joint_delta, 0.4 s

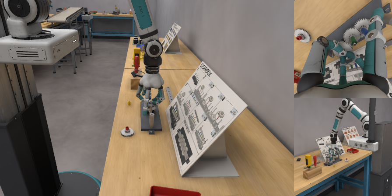R joints -3 45 114 -1 21 3, 519 25 942, 0 -1 -100, 100 3 0, 16, tips 0 -15 133, 97 -32 142, 9 13 133, -10 13 133, -93 -30 143. Torso joints 866. Base. Camera 481 -791 1372, 2 90 -44, 100 -1 3

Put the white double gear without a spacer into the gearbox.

R499548480498472502486t500503498i505498496m499497498r502497498l500500500
